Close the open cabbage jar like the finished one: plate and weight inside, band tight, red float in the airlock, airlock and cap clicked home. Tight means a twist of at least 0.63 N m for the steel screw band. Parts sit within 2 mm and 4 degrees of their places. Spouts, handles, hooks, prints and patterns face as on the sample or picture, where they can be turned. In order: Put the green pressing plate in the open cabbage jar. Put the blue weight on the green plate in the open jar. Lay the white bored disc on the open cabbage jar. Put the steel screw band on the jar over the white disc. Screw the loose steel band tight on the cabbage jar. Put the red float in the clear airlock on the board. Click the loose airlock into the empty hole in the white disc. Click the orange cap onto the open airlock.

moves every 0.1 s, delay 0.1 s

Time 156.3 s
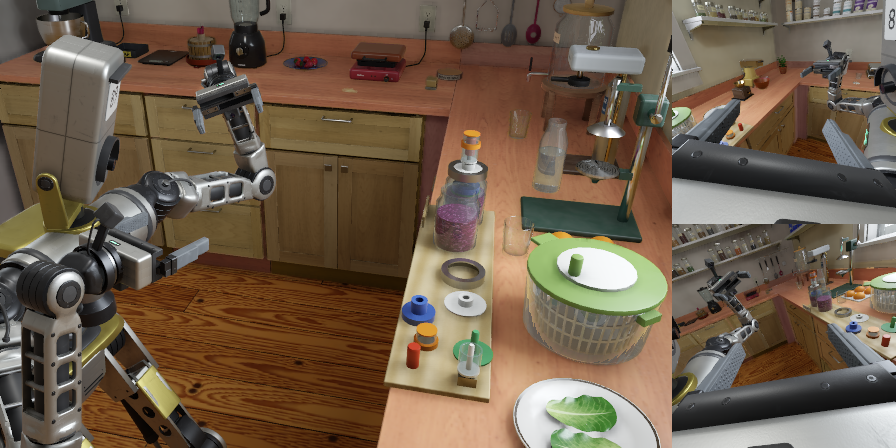C529 R440620458549512586586507450110e404682393 L449607545523510403406529480110e449671609

hold
R500498500 L500498500
R500492500e500493500 L500493500e500492500
R500485500e499485500 L500485500e500485499
R500479500e499479500 L500479500e500479499
R500475500e501475499 L500474500e499474502
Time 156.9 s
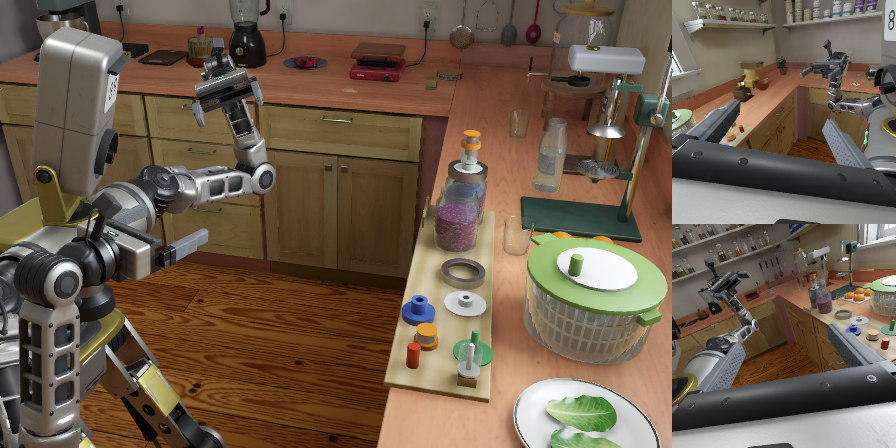C529 R440615458549512586586507450110e404679393 L449602545523510403406529480110e449668610

R500473500e503473499 L500473500e498473504
R500477500e501477500 L500478500e499478502
R500479500e500479500 L500479500e500479500
R500480500e500480500 L500479500e500480499
R500479500e500479500 L500479500e500479500
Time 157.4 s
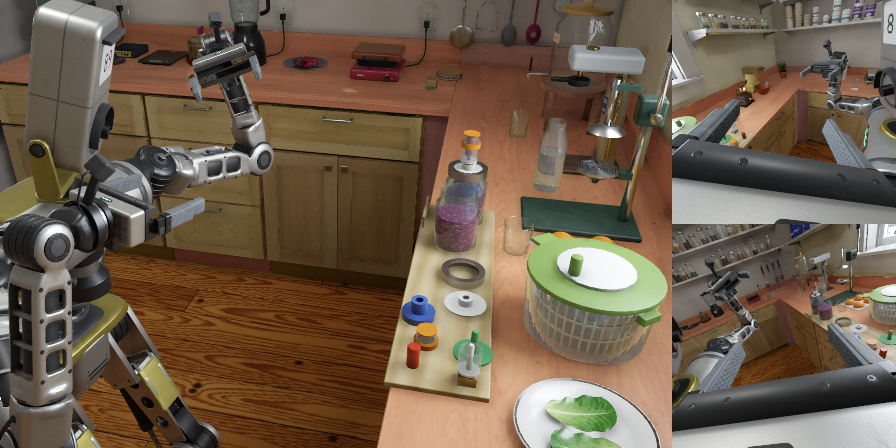C529 R440602458549512586586507450110e405666392 L449589545523510403406529481110e449655610

R500479500e500480500 L500479500e500479500
R500480500e500481500 L500480500e501480499
R500481500e499481500 L500481500e501481499
R500483500e498483501 L500483500e501483498
R500488500e497488501 L500488500e503488496
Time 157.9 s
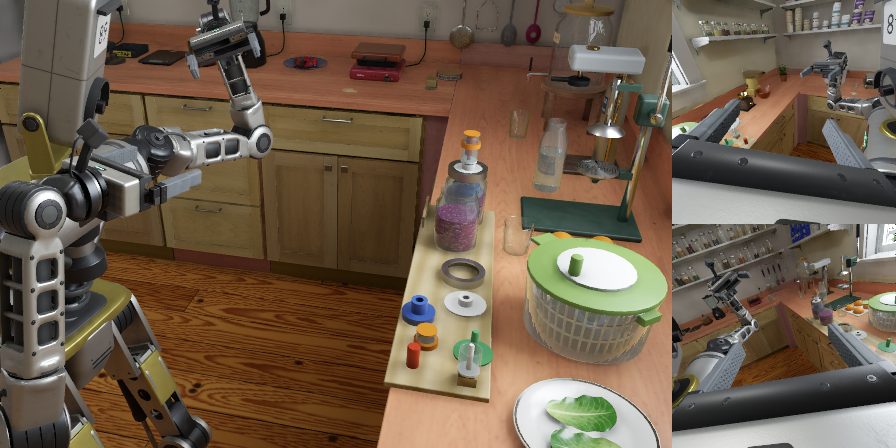C529 R440591458549512586586507450110e405655392 L449579545523510403406529480110e449644610

R500495500 L500495500
hold
hold
hold
hold
hold
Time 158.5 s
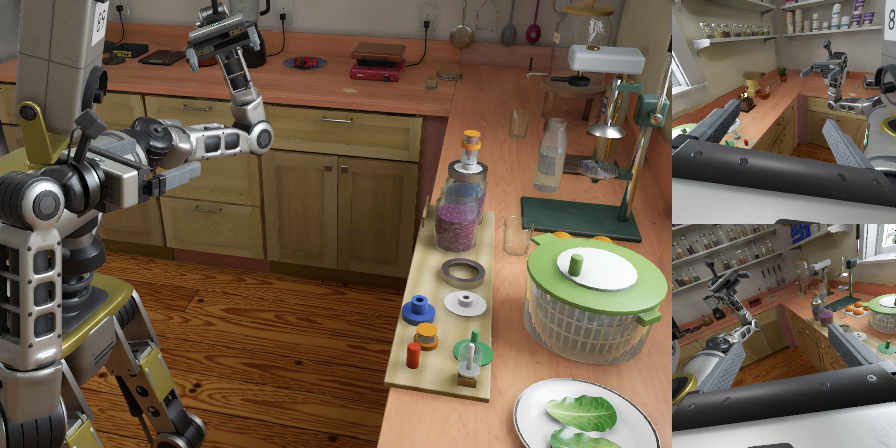C529 R440589458549512586586507450110e404652393 L449576545523510403406529481110e450641609

B500500505
B500500513
B500500523
B500500533
R500500501 B500500542
B500500551
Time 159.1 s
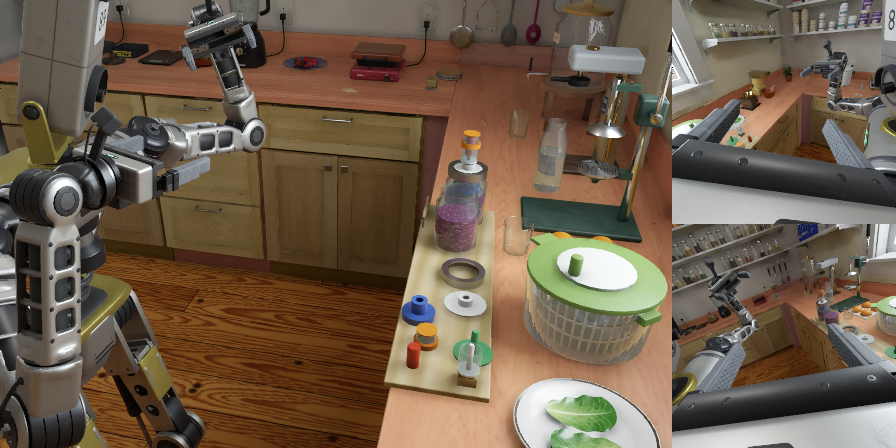C529 R443589462543512589589507456110e411652395 L446576549529510405408529475110e443641614

L499500501 B500500558
B500500564
B500500570
B500500575
R500499501 B500500578
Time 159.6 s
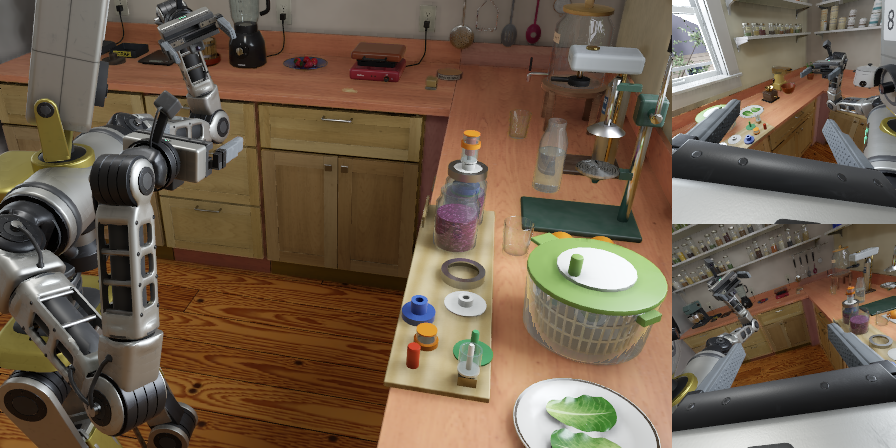C529 R451589480522512597597507477110e435652406 L435576565550510414416529455110e417641627

B500500580
B500500582
B500500582
R500500500 B500500581
B500500578
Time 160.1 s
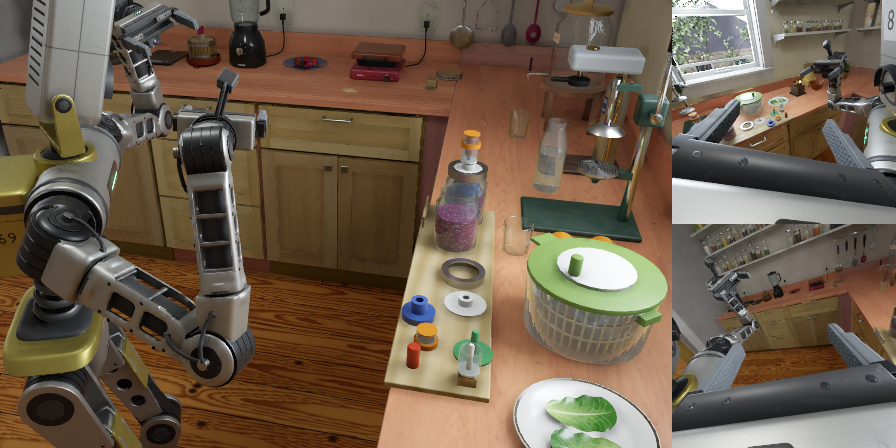C529 R455589505493512599600507507110e461651430 L414576581573510432433529432110e379641635

B500500575
B500500570
B500500565
B500500558
R500500499 B500500550
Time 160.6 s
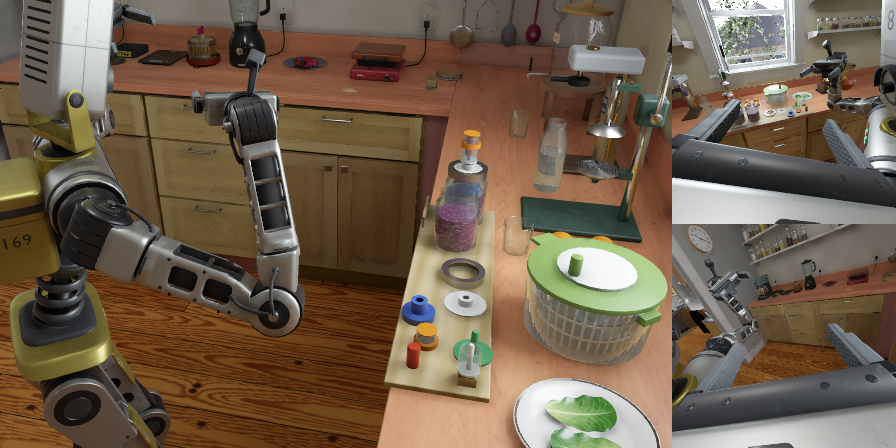C529 R452589527466512593594507533110e479651457 L392576590589510455454529416110e344641632

B500500542
B500500533
L501500500 B500500524
B500500514
R501500499 B501500505
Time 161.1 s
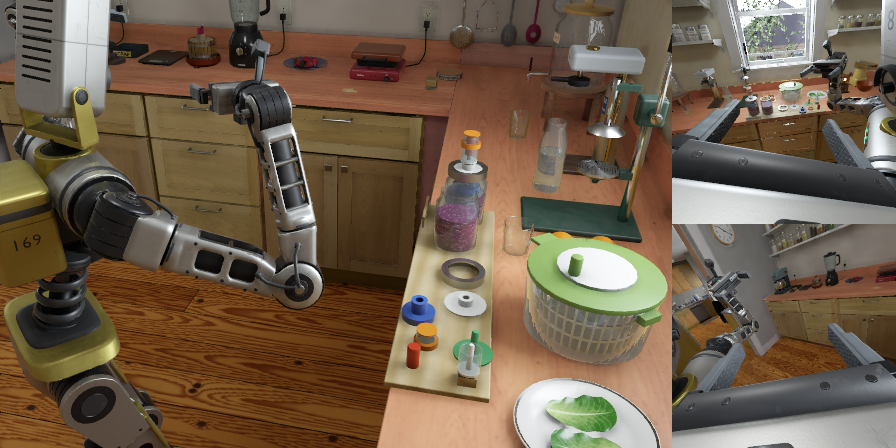C529 R448589539453512587588507547110e485651473 L380576592594510468467529410110e326641627

B507500500
L501500500 B517500499
B528500500
B538500500
B547500500
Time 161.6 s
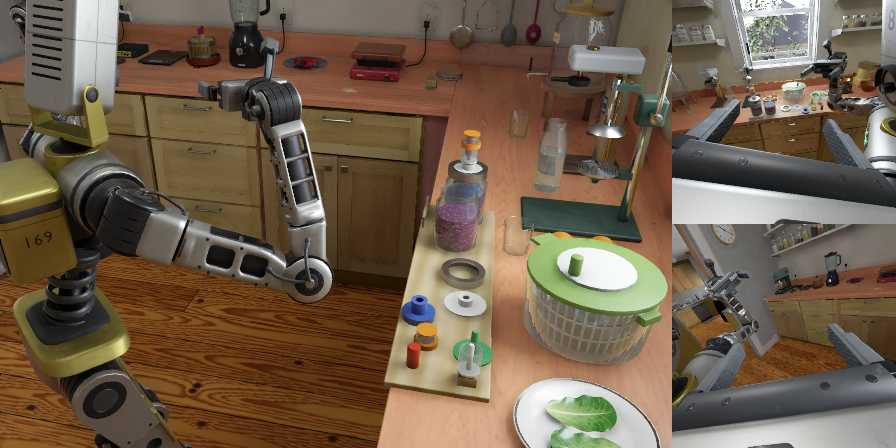C529 R453589543452512587588507547110e490652478 L384576596595510469467530410110e330641631

B555500500
B561500500
L501500501 B565500500
B568500500
B568500500
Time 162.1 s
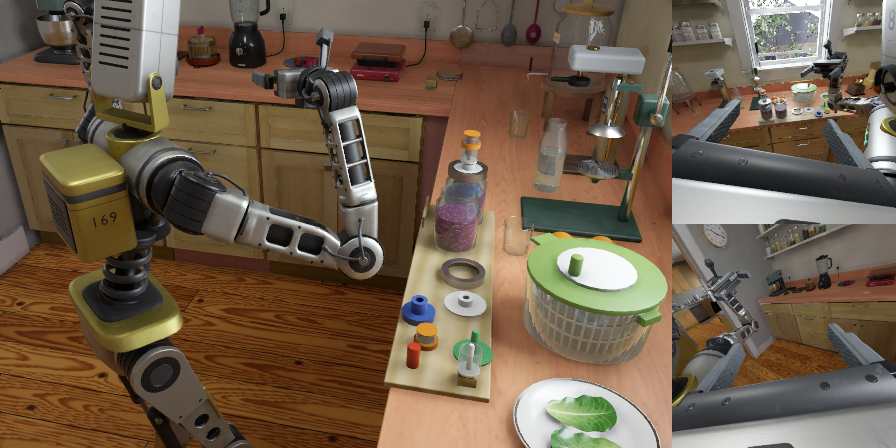C529 R477589561452512587588507547110e514652496 L408576614595510469467529410110e353641649

B567500500
B565500500
B560500500
B554500500
B546500500
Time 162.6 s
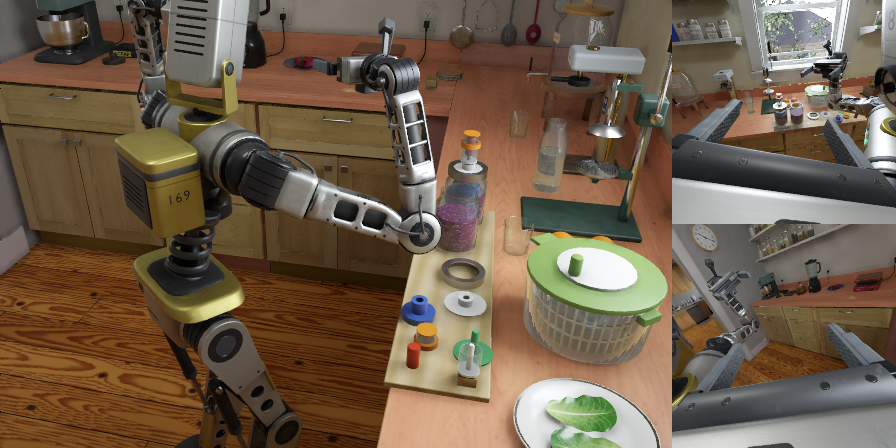C529 R505589583452512587588507547110e542651518 L436576636594510469467529410110e381641671

B538500500
B528500500
B518500500
B507500499
B501500493
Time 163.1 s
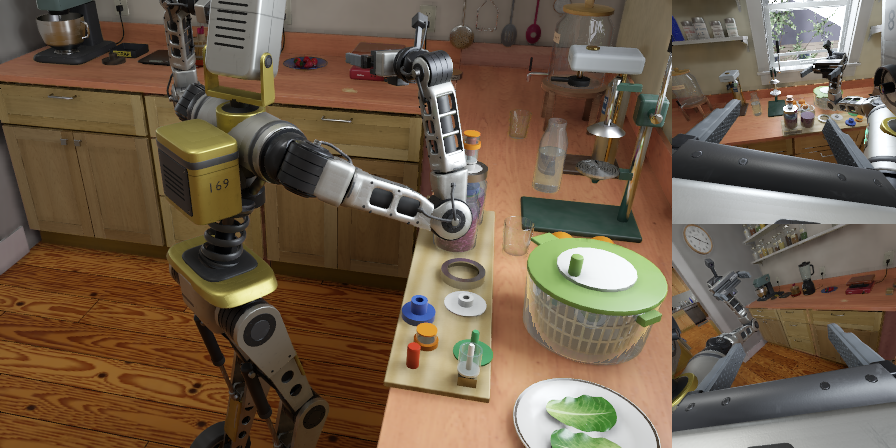C529 R520589595452512587588507547110e556652529 L451576648594510469467529410110e396641682

B499500483
B500500471
L502500500 B500500460
R501500499 B500500449
B500500440
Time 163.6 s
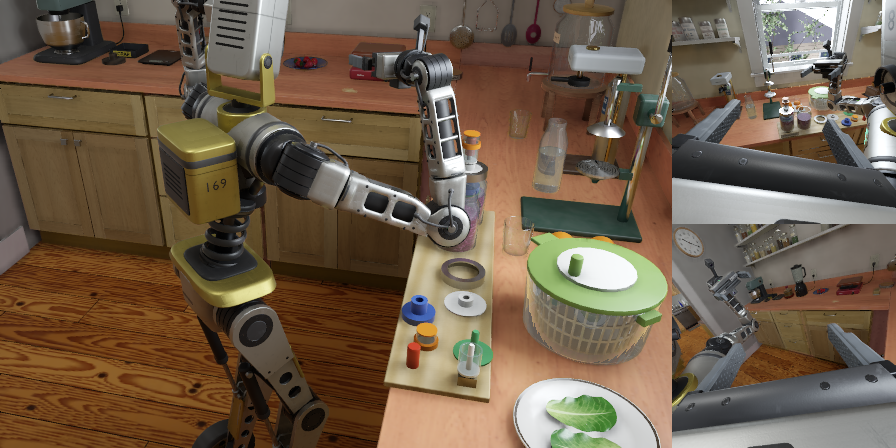C529 R522589588459512591591507540110e553652520 L458576647592510461460529413110e406641686

B501500433
L501500500 B501500427
B500500423
B500500421
R499500499 B500500422
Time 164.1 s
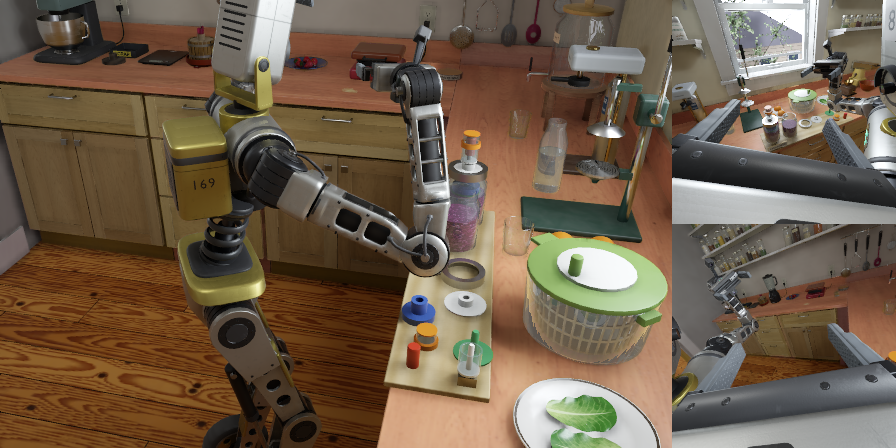C529 R527589567483512598598507516110e540652494 L479576640579510439440529426110e438641691

B500500424
B500500428
B500500434
B500500442
R500500501 B500500451
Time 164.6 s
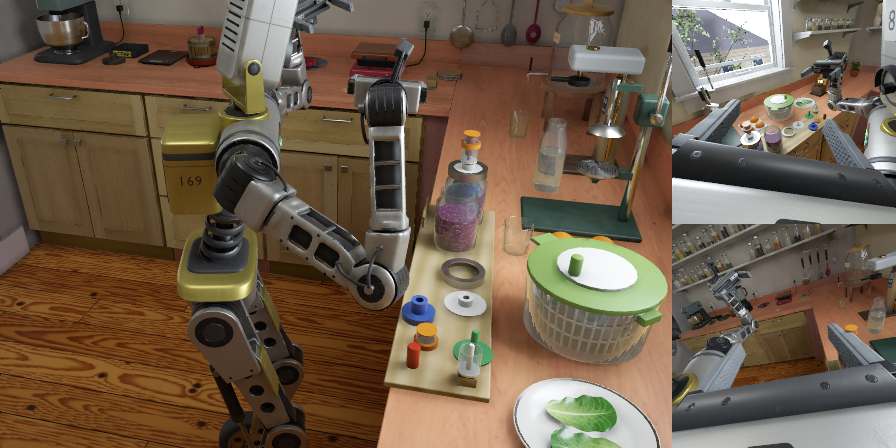C529 R525589544511512599599507488110e517652470 L499576627559510420422529445110e474641687

B500500461
R500500501 B500500473
B500500485
L499500501
R500500501
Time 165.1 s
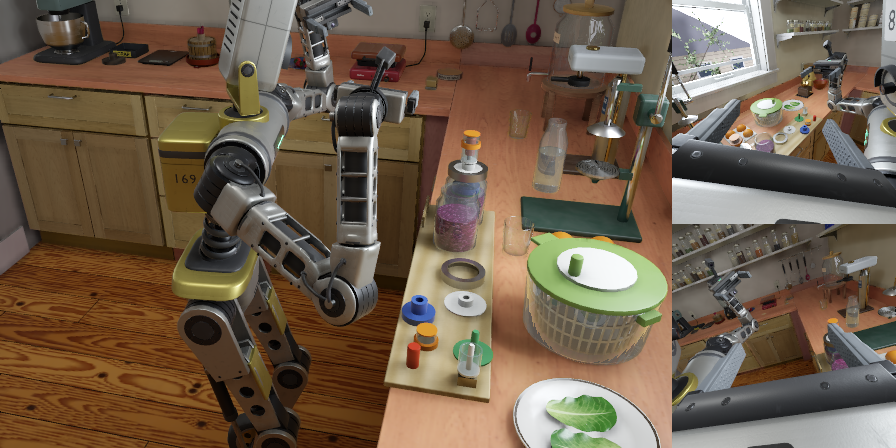C529 R522589534524512596597507475110e505652461 L507576619549510413415529456110e490641682

hold
hold
hold
R503505497499501501500 L499499497502502502500
R506511493498503502500 L498498494505505505500
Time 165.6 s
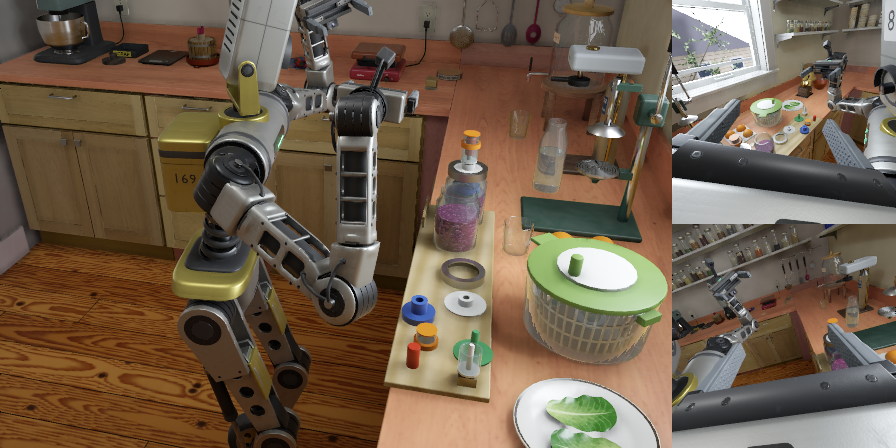C529 R522589534524512596597507475110e505652461 L507576619548510413415529456110e490641682

R511519486497506503500 L498495488506509511500
R515526481496508504500 L503493482504512517500
R517530479495510505500 L519497474496512518500
R517529479494511506500 L535503466488509516500
R517528480494511506500 L542512461484505513500
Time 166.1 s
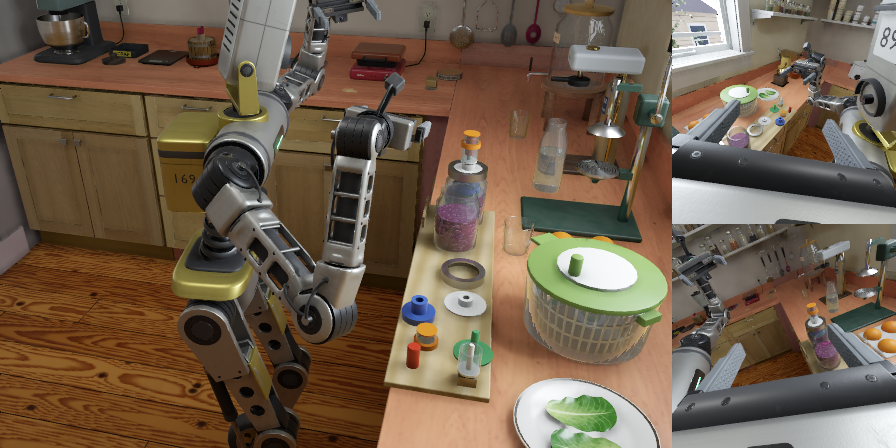C529 R529601525535521591592512462110e497657456 L511575610528521406404508473110e480628688

R517526480494511506500 L542518461483502510500
R515525480494511506500e485505492 L541522462482500508500
R515524481494511506460 L541525463482497507500
R514524482494511506460 L540530465482495506500
R513523482494511506460 L538534469482493506500
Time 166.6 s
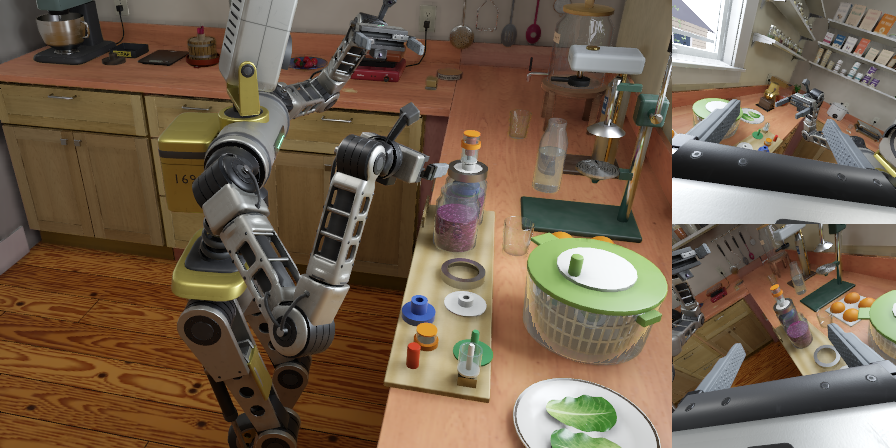C529 R538615515550535579580516443095e487661451 L534585590525495403404483476110e489639683

R513523482494511506460 L535539475482490506500
R513522483494511506466 L532545481483488505500
R512522483494511506500 L526551488485487504500
R512522483494511506500 L521554493488486504500
R512522483495511506500 L514557497491484503500e486495508
